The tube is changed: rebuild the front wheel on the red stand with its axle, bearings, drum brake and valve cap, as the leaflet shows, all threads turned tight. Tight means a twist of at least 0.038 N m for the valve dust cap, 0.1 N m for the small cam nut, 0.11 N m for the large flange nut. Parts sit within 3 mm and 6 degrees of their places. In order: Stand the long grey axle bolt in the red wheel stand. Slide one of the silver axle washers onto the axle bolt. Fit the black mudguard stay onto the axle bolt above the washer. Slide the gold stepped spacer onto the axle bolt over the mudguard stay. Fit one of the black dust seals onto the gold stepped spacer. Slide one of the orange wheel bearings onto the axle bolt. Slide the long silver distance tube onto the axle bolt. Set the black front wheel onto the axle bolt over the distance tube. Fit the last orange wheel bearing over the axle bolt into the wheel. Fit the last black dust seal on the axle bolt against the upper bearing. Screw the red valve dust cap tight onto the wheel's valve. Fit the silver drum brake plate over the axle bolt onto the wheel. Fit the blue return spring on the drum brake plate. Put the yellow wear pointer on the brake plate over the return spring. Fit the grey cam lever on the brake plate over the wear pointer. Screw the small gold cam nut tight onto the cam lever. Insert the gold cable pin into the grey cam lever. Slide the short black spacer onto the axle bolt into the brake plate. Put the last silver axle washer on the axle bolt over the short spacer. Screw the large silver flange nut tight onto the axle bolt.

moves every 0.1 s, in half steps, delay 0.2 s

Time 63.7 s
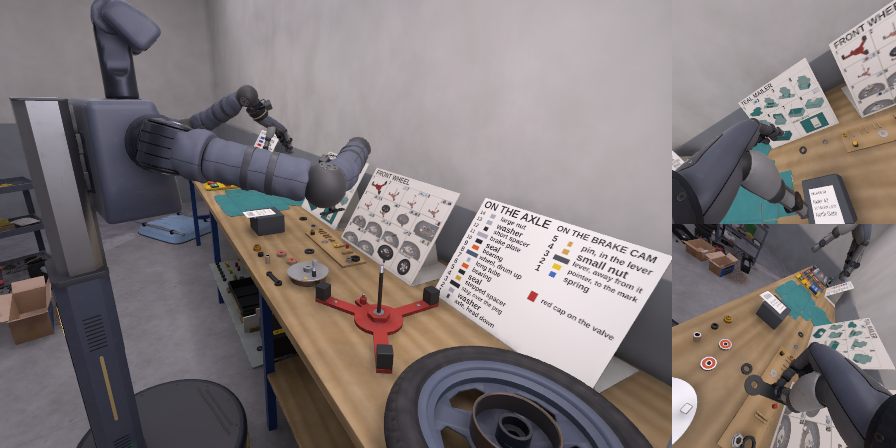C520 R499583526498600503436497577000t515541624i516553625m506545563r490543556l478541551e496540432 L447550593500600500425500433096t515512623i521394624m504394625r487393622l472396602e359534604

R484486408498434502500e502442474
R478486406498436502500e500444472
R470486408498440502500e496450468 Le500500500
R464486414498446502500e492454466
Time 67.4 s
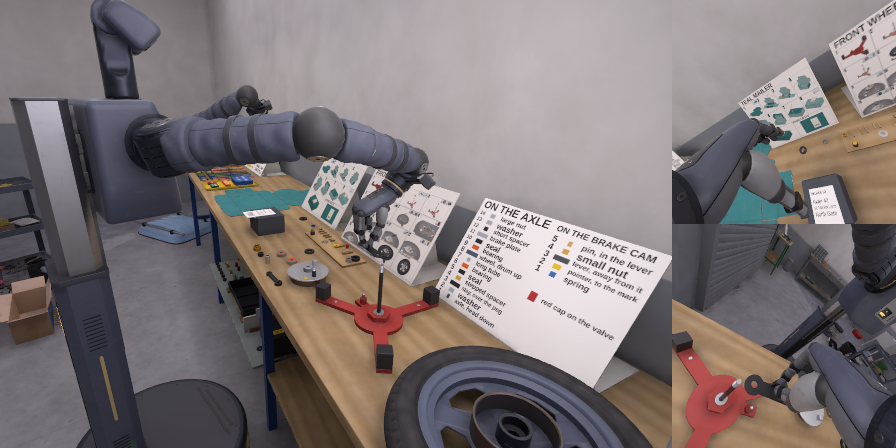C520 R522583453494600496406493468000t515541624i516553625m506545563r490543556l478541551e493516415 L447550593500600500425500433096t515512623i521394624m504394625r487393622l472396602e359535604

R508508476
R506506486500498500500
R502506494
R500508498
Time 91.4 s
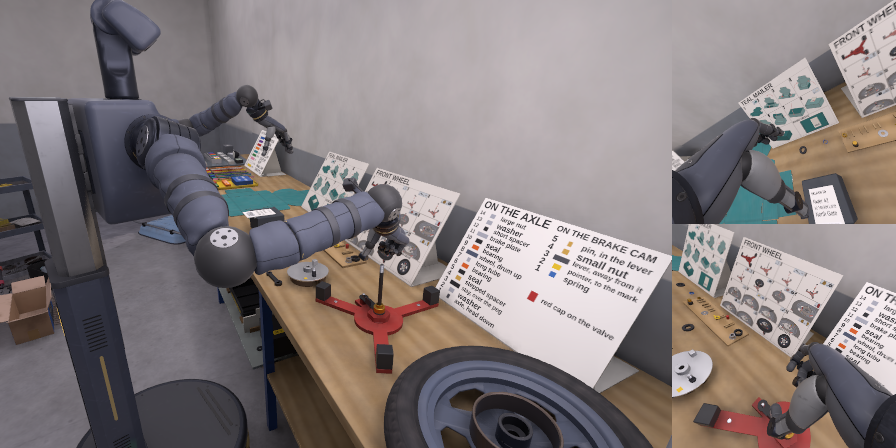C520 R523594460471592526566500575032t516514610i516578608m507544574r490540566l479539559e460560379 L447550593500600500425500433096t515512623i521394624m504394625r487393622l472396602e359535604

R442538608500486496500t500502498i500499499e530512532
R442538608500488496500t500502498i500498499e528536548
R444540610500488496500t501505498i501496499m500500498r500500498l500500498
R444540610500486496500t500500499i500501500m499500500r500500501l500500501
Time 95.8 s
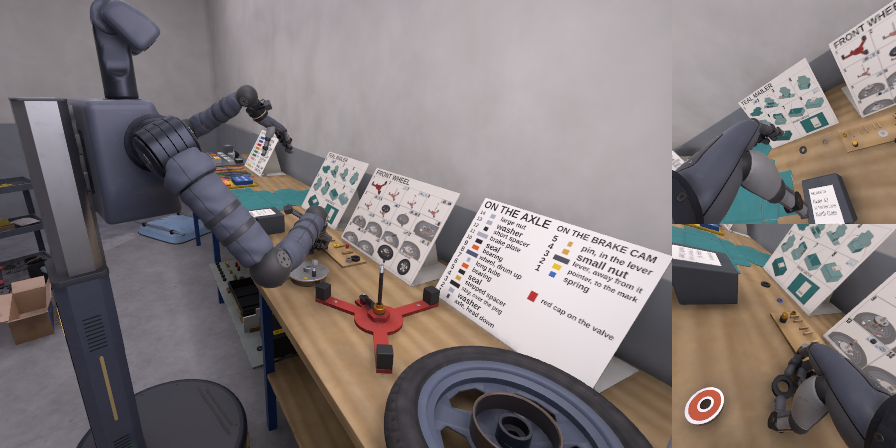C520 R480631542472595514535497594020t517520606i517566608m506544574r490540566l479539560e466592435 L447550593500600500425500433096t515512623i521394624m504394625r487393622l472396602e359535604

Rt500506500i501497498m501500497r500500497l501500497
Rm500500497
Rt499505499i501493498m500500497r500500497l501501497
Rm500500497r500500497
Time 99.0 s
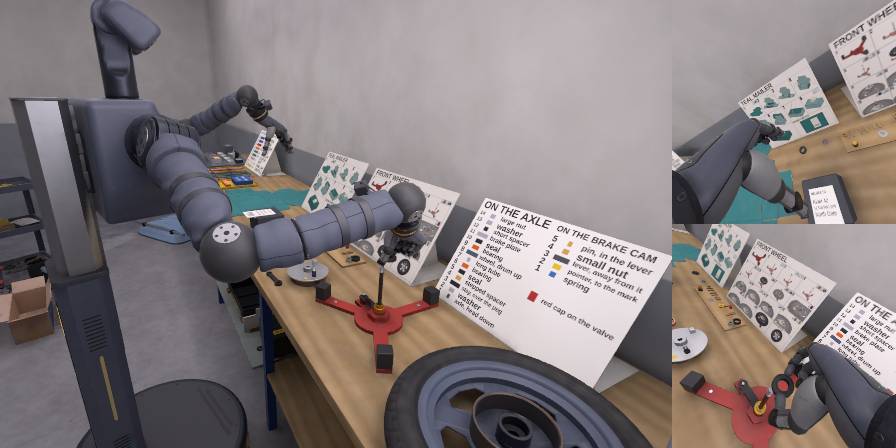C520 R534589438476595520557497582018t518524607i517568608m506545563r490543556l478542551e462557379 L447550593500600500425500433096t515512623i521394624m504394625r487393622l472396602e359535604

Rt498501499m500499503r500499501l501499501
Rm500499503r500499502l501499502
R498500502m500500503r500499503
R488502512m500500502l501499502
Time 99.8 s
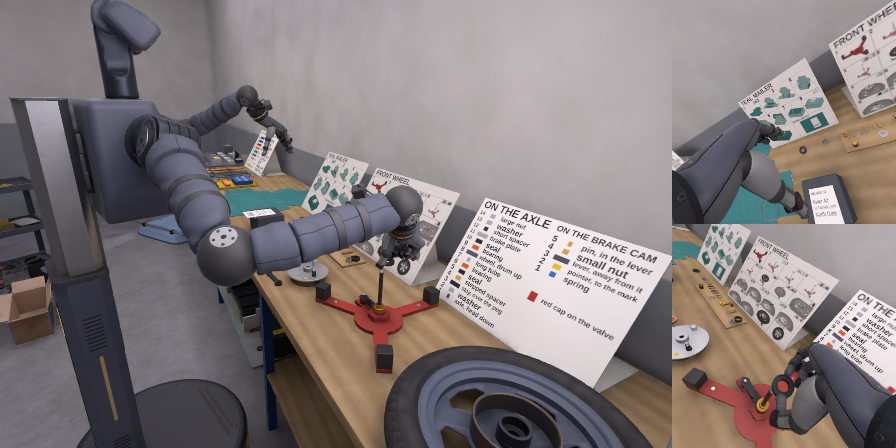C520 R531591441476595520557497582017t516523607i517568608m506544567r490542560l479540554e460559378 L447550593500600500425500433096t515512623i521394624m504394625r487393622l472396602e359535604

R498510502e498498496
R500510500
R500510500
R500514500
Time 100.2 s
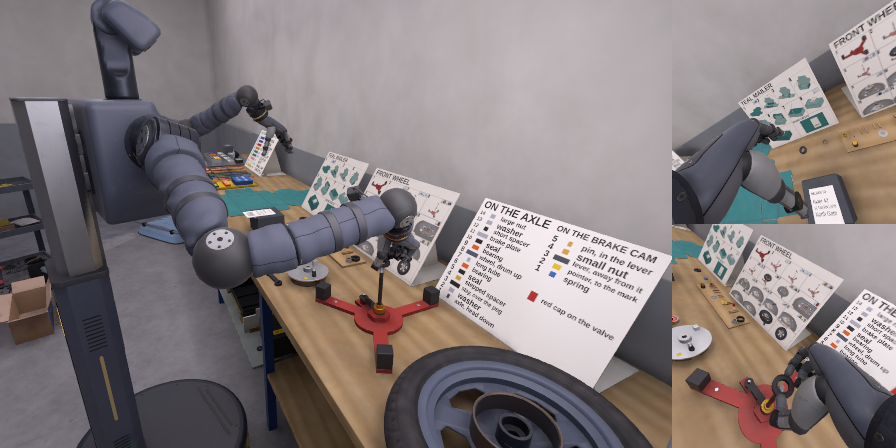C520 R530592441476595520557498582017t516523607i517568608m506544567r490542560l479540554e459560378 L447550593500600500425500433096t515512623i521394624m504394625r487393622l472396602e360535604

R500522500
R500534500
R500542500
R500546500t501502499m500500501
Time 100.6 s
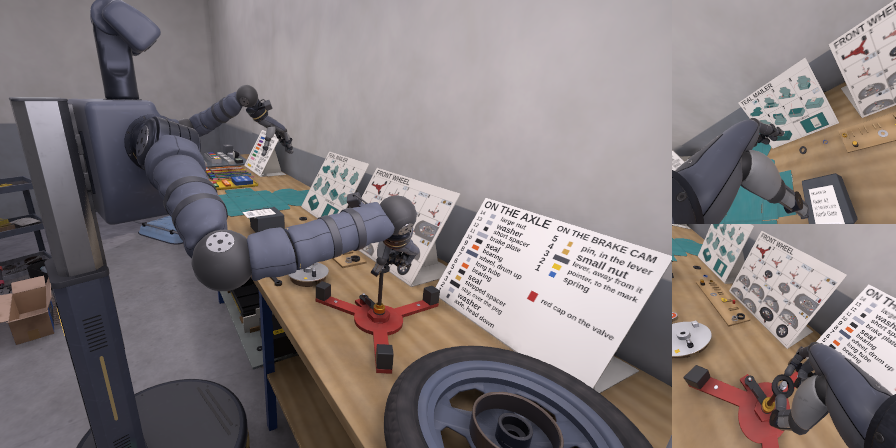C520 R530597441476595520557498582017t516523607i517568608m506544567r490542560l479540554e459561378 L447550593500600500425500433096t515512623i521394624m504394625r487393622l472396602e360535604

R500548500
R498548500
R498548500
R500546500
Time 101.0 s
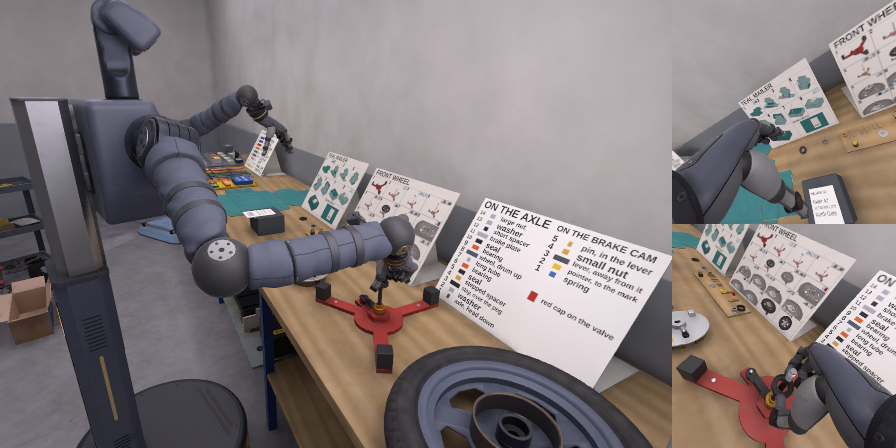C520 R530608441476595520557498582017t517524607i517568608m506544568r490542560l479540554e457565380 L447550593500600500425500433096t515512623i521394624m504394625r487393622l472396602e360535604

R500544500
R500536500
R500526500
R498520500
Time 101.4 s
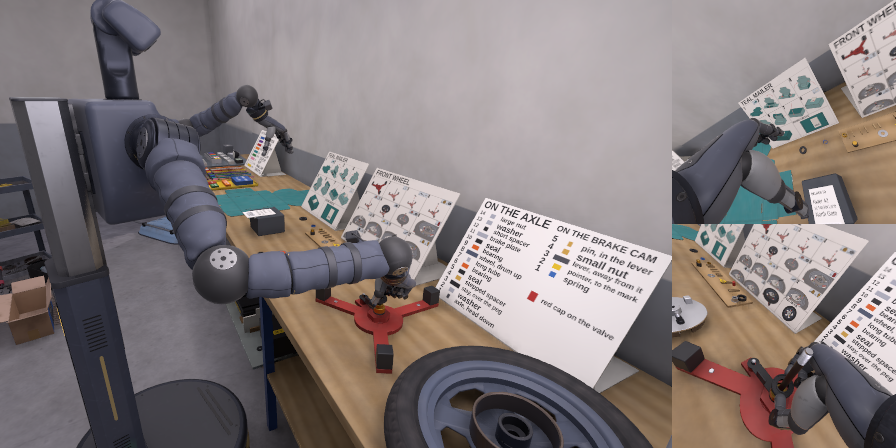C520 R530617441476595520557497582017t517524607i517568608m506544568r490542560l479540554e457569382 L447550593500600500425500433096t515512623i521394624m504394625r487393622l472396602e359535604

R500514500
hold
R500504500t499502498
Ri501495498m500500499
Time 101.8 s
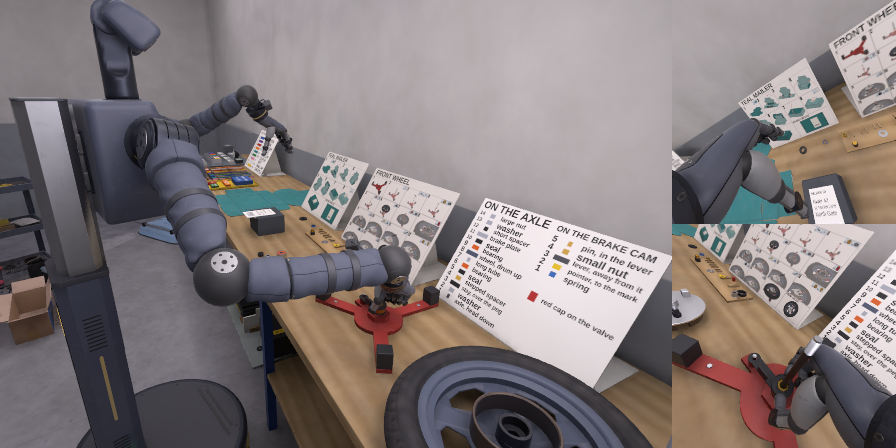C520 R530620441476595520557497582017t518524607i517568608m506544568r490542560l479540554e456570383 L447550593500600500425500433096t515512623i521394624m504394625r487393622l472396602e360535604

Rt499503499m500500498r500500499l500501499
Rt499502499i501495498
Rt499501500i500498500m500500501l501500500
Rt500499500i500501500r500500501l500499501
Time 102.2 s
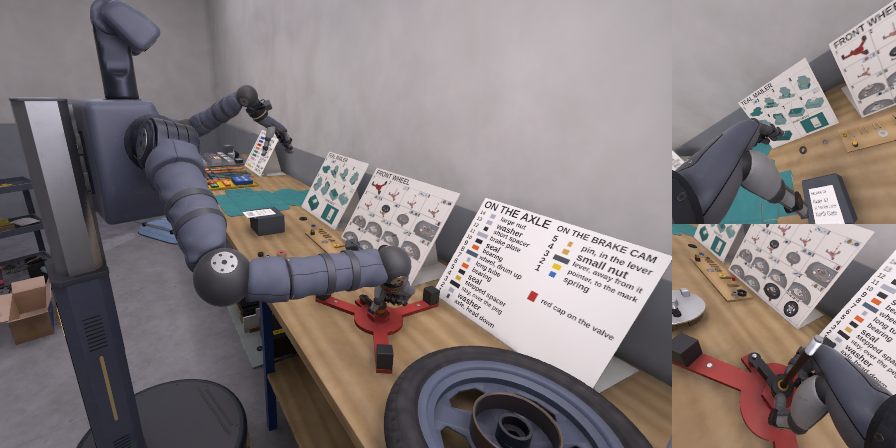C520 R530620441476595520557497582017t518524606i517568608m506544566r490542559l479541553e456571383 L447550593500600500425500433096t515512623i521394624m504394625r487393622l472396602e360535604

Rt500497500i500502500
Rt500496501i500504500
Rt499495500i499505500
Ri499507499m500499503r500500502l501500502
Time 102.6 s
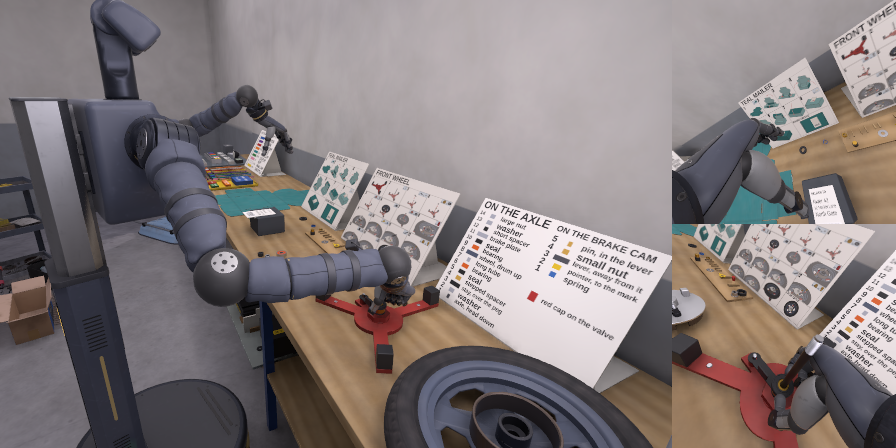C520 R530621441476595520557498582021t518521607i517570609m506544568r490542560l478540554e456571383 L447550593500600500425500433096t515512623i521394624m504394625r487393622l472396602e359535604

Rm500499505r500498503l501499504
Rt499499500i500502499r500498503
Rm500500503r500499503l500500502
Rl500500502
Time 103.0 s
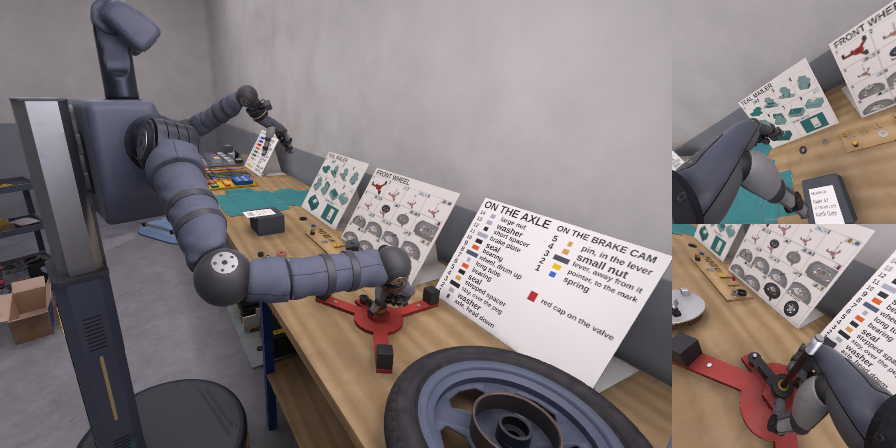C520 R530621441476595520557498582027t516517606i516576607m506543573r490540564l479539558e456571383 L447550593500600500425500433096t515512623i521394624m504394625r487393622l472396602e359535604

Rr500500502
Rm500500501
Rr500500501
hold
R500496500
R502480500e502486492
R504458498e506476488
R508436494
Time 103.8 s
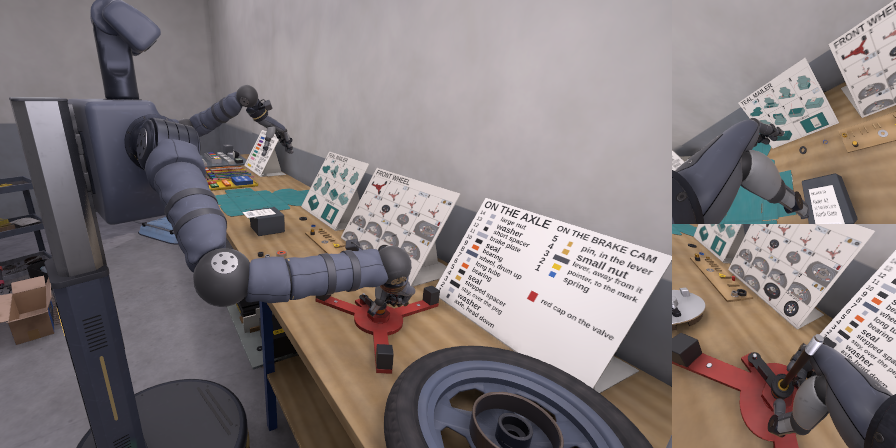C520 R530620441476595520557498582027t516517606i516576607m506543574r490540566l479539560e457569382 L447550593500600500425500433096t515512623i521394624m504394625r487393622l472396602e360535604

R512416490
R516396488
R520386486
R528396480
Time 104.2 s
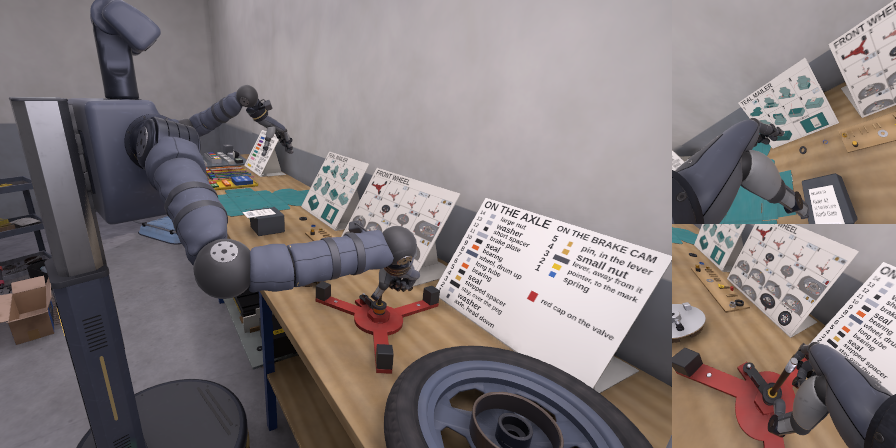C520 R533601439476595520557497582027t516517607i516576607m506543574r490540566l479539560e460562380 L447550593500600500425500433096t515512623i521394624m504394625r487393622l472396602e359535604

R536416476
R536448476e530452502
R532476478
R520492486
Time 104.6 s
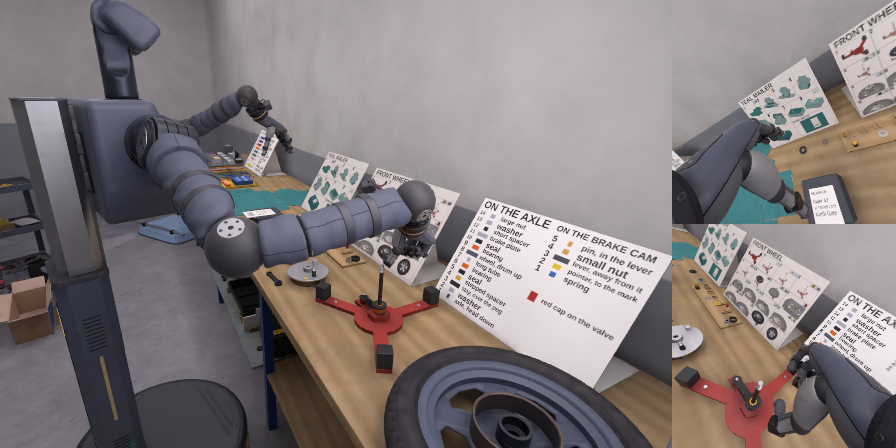C520 R539583435476595520557497582027t516517606i516576607m506543574r490540566l479539560e466552380 L447550593500600500425500433096t515512623i521394624m504394625r487393622l472396602e359535604

hold
hold
hold
hold
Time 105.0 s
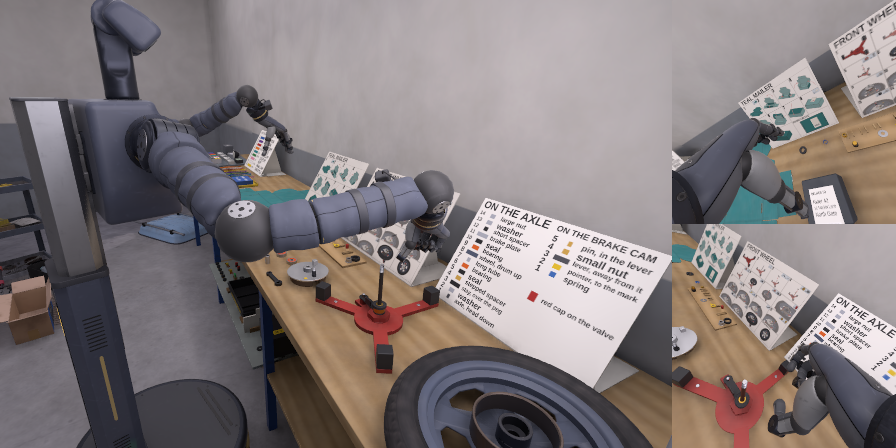C520 R542582433476595520557497582027t516517606i516576607m506543574r490540566l479539560e468549380 L447550593500600500425500433096t515512623i521394624m504394625r487393622l472396602e360535604

hold
Rt501499504i499503506
Rt503491512i498512514
Rt500481516i499522515
Rt497475511i500523508
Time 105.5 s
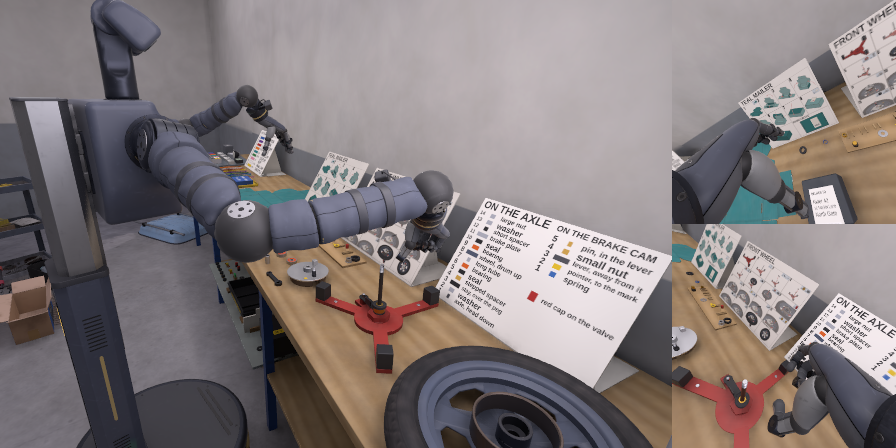C520 R542582433476595520557497582033t518514612i515582615m506543574r490540566l479539560e468549380 L447550593500600500425500433096t515512623i521394624m504394625r487393622l472396602e360535604

Rt498482504i501514502
Rt500490500i501506500
Rt499496499
Rt499498500
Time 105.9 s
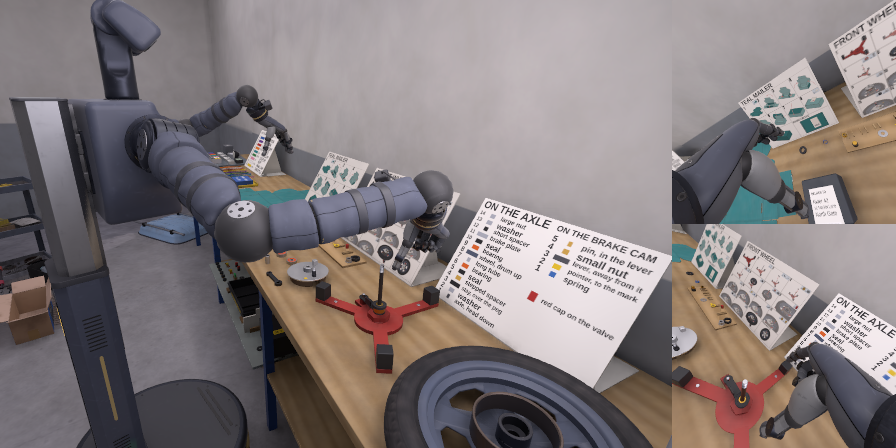C520 R542582433476595520557498582071t516489623i515606624m506543574r490540566l479539560e468549380 L447550593500600500425500433096t515512623i521394624m504394625r487393622l472396602e360535604

R498500504t499508501i500496501
R484506518t500517502i500488502
R468516536500502502500i500488501
R448526556t500512500i500487500
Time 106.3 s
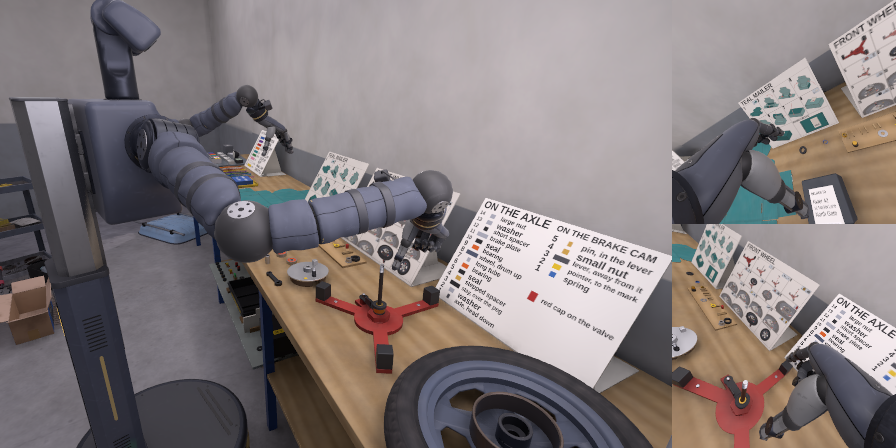C520 R540583435476595520557498582055t515500625i515597625m506543574r490540566l479539560e467550380 L447550593500600500425500433096t515512623i521394624m504394625r487393622l472396602e360535604

R434532574502500502500t500510500i500488500
R426536584502500504500t500511499i500487500e472532494
R422538590502500504500t500505500i500494500e476524496
R418540592502500504500t500503500i500495500e482522498
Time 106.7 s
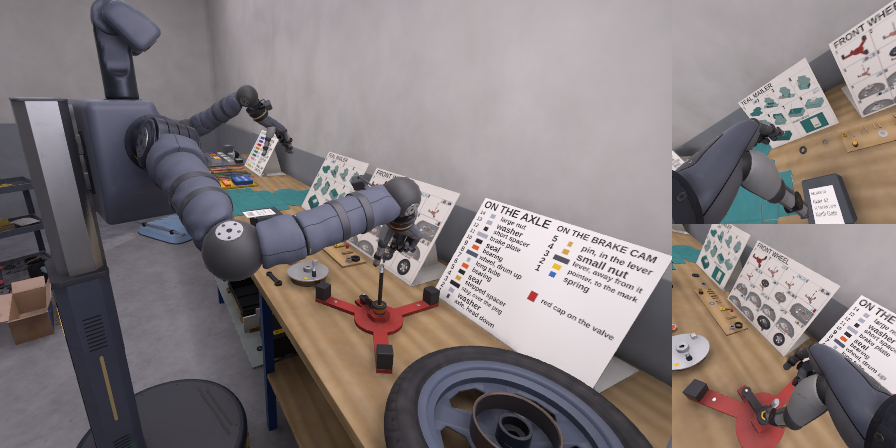C520 R528589449474594520558498581036t515512625i515583625m506543574r490540566l479539560e461558379 L447550593500600500425500433096t515512623i521394624m504394625r487393622l472396602e360535604

R418540590504500504500e488520502
R420540590504500504500t500506499i500493499m500500498r500500498l500500498
R420538590t500499500i500499500m500501500r500500501l501500500
R420538592502500504500t500504500i500495500m500500499r500500499l500500499
